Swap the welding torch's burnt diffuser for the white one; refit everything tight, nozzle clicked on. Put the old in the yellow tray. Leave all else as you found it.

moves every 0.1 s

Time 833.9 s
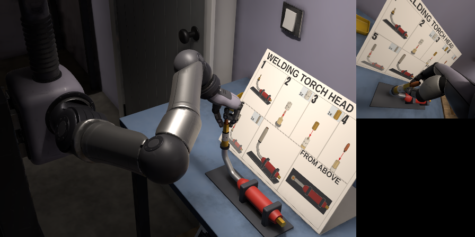C536 R529680493498600502600502493003t513529604i513550605m506538553r491536547e493644417

R498500502498580499500e518440566
R498500502498580499500t502511496i503485494r500501500e509441570
R498500502498580500500e499442572
R498499501498580500500e492449571
R499499502498580500500e489459567
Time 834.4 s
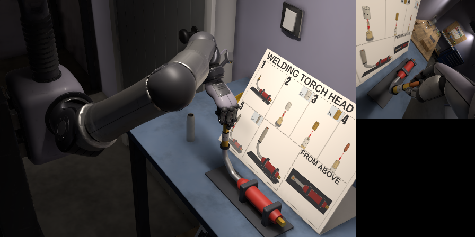C536 R529680493499600501543501410003t513528604i515550605m506538553r491536547e496621442

R499499502498580499500i501487495
R499499502499580499500
R500499502499580499500
R500499502500580499500
R500499502499579500500
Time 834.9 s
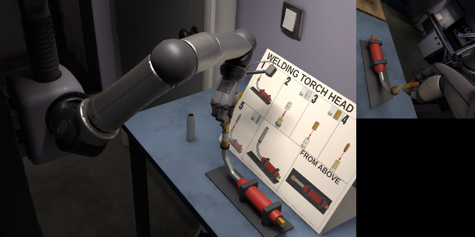C536 R529680493500600500441500419003t513528604i513549605m506538553r491536547e497617458

R500499501500579500500
R500499501500579500500e506512476
R500500501500579500500e507521455
R500500500500579500500e507533437
R500500500500579501500e503544425
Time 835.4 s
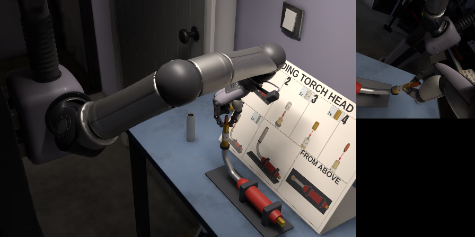C536 R529680493501600500401501510003t513528604i513550605m506538553r491536547e500623448

R500499500500580501500e494549421
R500499499501580501500e485551424
R499499500501576500500e478548432
R499499500502556500500
R499499501502533500500
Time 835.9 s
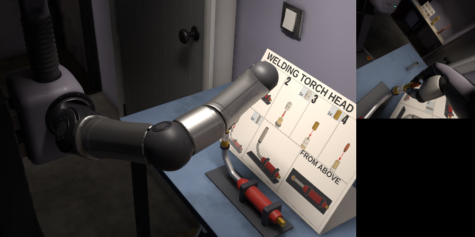C536 R529680493500600499451500587003t512529604i513550605m506538553r491536547e495640421

hold
hold
hold
hold
Rt503509498i502490497
R499499500499497500500t501503499i501497499
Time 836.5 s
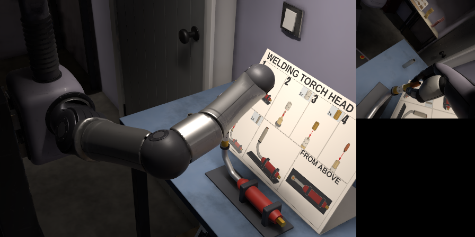C536 R529680493500600500457500591003t512528604i513550605m506538553r491536547e494642418

R499499500499490500500t500499500i500501500
R499500500499479500500t500498500i499502500
R499500501500460499500t500497500i499503500
R499500501500443500500t500496500i500503500
R499499502500429500500t500498500
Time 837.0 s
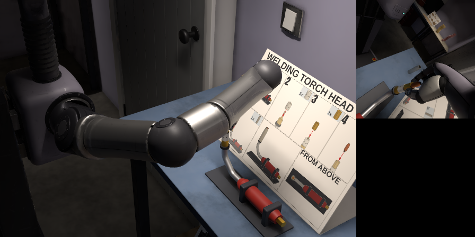C536 R529680493500600499436501577008t512526604i513554605m506538553r491536547e498639425

R498499503500423501500
R498499503500420501500
R497499502500419501500t500499500i499501500m500499504r500499503
R498499501500419501500m500500505r500499504e506482544
R498499501500419501500t500498500m500500505r500499504e496473538
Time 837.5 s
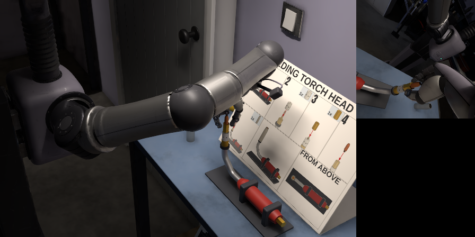C536 R529680493501600500403501475010t512524604i513556605m506537555r491536549e506633445

R498499501500419501500i500501500m500498504r500499504e486463533
R498499500499419500500m500499504r500499504e475455527
R498498500499420500500e464449522
R499498498499420500500r501499502e461453509
R499498498499420501500m499500502
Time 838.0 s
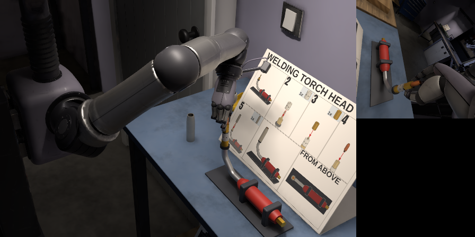C536 R529680494501600501476501403012t512522604i513557605m506536560r491534554e497617456

R499498498499419501500
R500499499499419501500e486502451
R500499500500419500500e492517438
R499499502500419500500e502542426
R498499503500419500500e509568420
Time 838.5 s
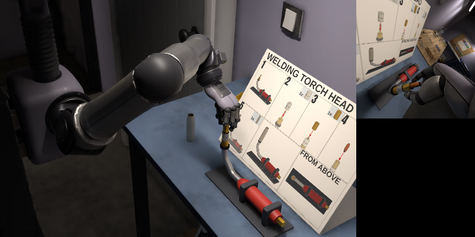C536 R529680493499600500574501433012t512522604i513557605m505536562r492534555e491617438

R499499502500419499500e507585422
R500499501501420499500e499591430
R501499500501420498500
R501499501500420498500
R501499501500420498500
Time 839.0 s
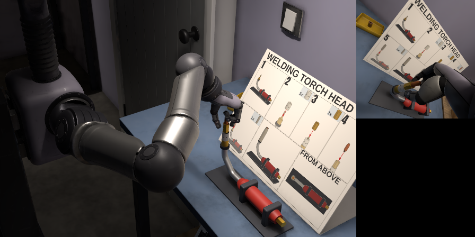C536 R529680493498600500594502533012t512522604i513557605m505536562r492534555e490648412

R501499502501423498500m501501501
R501498502501443498500
hold
R500499502501486499500m500501502
hold
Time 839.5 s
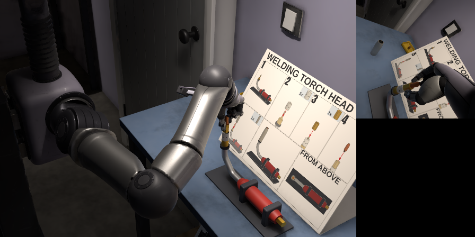C536 R529680493500600500552500586012t512522604i513557605m506537562r492534555e488657409

hold
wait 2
Rm500500499
hold
Rt500504501i500494500m499499499r500500501
hold
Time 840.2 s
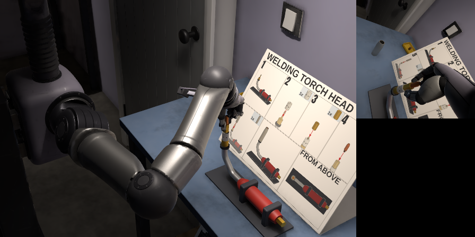C536 R529680493500600500550500587010t512523605i513555606m505537563r492534555e487657408

R499499501499501500500i500494500
Rt500506500i501494500
Rt500506500i501494500
R499499501500501500500i500499499
R499500501500502500500t501506498i501493498r500500499
